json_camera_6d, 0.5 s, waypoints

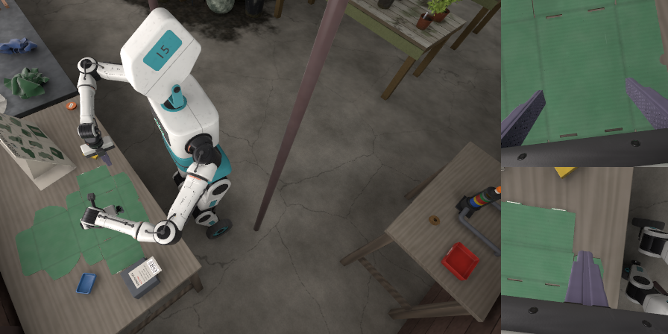R -719 -21 1384, -10 51 85, 84 -41 34, 0. L -666 234 1267, -28 19 94, 84 -42 34, 126. Base. Camera 1329, 10 -51 -85
{"right": {"position": [-0.719, -0.021, 1.384], "rotation": [-0.530, -0.752, 0.391, 0.842, -0.414, 0.345], "gripper": 0.000}, "left": {"position": [-0.666, 0.234, 1.267], "rotation": [-0.457, -0.889, 0.041, 0.843, -0.418, 0.340], "gripper": 0.126}, "base": [0.000, 0.000, 0.000]}

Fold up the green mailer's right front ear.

{"right": {"position": [-0.721, -0.023, 1.394], "rotation": [-0.531, -0.752, 0.391, 0.842, -0.415, 0.345], "gripper": 0.000}, "left": {"position": [-0.669, 0.250, 1.294], "rotation": [-0.458, -0.888, 0.041, 0.842, -0.419, 0.341], "gripper": 0.126}, "base": [0.000, 0.000, 0.000]}
